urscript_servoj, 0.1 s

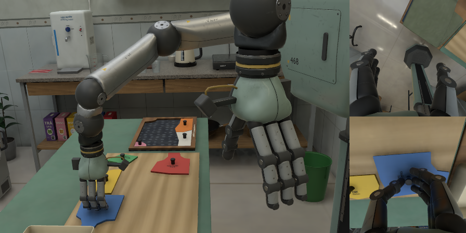R joints 88 13 -117 54 -66 13 64, 655 -159 33, 1 0 -100, 33 95 0, 14, tips 0 -15 145, 23 13 147, 0 17 147, -23 13 147. L joints 148 53 -132 126 -78 29 -108, 422 298 315, 0 0 -100, 14 -99 0, 126, tips 0 76 145, 23 -74 147, 0 -74 147, -23 -74 147. Torso joints 739. Base. Camera 650 734 570, -23 -92 -33, -97 26 -4
servoj([1.5352, 0.2257, -2.0418, 0.9503, -1.1453, 0.2334, 1.1182]) # right
rq_move(226) # right
set_thumb([0.000, -0.015, 0.145]) # right
set_index([0.023, 0.013, 0.147]) # right
set_middle([0.000, 0.017, 0.147]) # right
set_ring([-0.023, 0.013, 0.147]) # right
servoj([2.5759, 0.9248, -2.3103, 2.1984, -1.3548, 0.5083, -1.8899]) # left
rq_move(0) # left
set_thumb([0.000, 0.076, 0.145]) # left
set_index([0.023, -0.074, 0.147]) # left
set_middle([0.000, -0.074, 0.147]) # left
set_ring([-0.023, -0.074, 0.147]) # left
set_torso([0.739])
set_base([0.000, 0.000, 0.0000])

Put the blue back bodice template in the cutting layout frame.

servoj([1.5421, 0.2274, -2.0391, 0.9544, -1.1518, 0.2349, 1.1185]) # right
rq_move(255) # right
set_thumb([0.000, -0.011, 0.143]) # right
set_index([0.023, 0.010, 0.146]) # right
set_middle([0.000, 0.013, 0.146]) # right
set_ring([-0.023, 0.010, 0.146]) # right
set_base([0.000, 0.000, 0.0004])
